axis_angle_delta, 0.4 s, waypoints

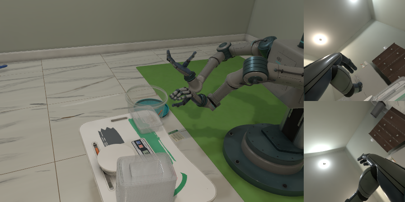R 523 -302 547, -2 -6 100, 98 -21 1, 93, tips 15 -26 115, 21 119 109, 4 120 113, -13 120 110, -29 115 88. L 612 -38 399, 92 24 -31, -31 -4 -95, 36, tips 15 -22 122, 21 -73 123, 4 -73 123, -13 -74 119, -27 -76 107. Camera 902 923 1002, -16 -84 -52, -99 15 6

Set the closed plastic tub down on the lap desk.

right position: 0.0 0.0 0.0; rotation: 0.14 0.22 0.96 0.7; thumb: 0.0 0.0 0.0; index: 0.0 0.0 0.0; middle: 0.0 -0.1 0.0; ring: 0.0 0.0 0.0; little: 0.0 0.0 0.0
left position: -0.2 0.0 3.7; rotation: 0.13 -0.69 0.72 0.3; gripper: 3.6; thumb: 0.0 0.1 0.0; index: 0.0 0.1 0.0; middle: 0.0 -0.1 0.0; ring: 0.0 0.0 0.0; little: 0.0 0.0 0.0
